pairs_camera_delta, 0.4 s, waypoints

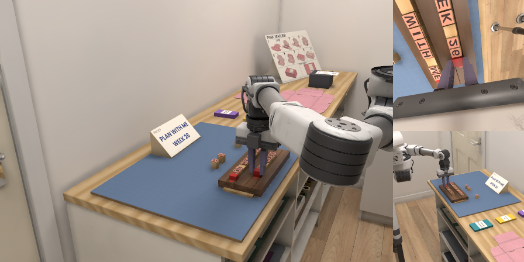R 164 102 956, 3 93 36, 87 16 -47, 19. Base. Camera 498, -2 -93 -36

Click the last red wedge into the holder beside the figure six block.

position x=+0 y=+7 z=+3 rotation rx=+0.0 ry=+0.1 rz=+0.1 grip=-19 | base forward=+0 left=+0 turn_left=+0.0
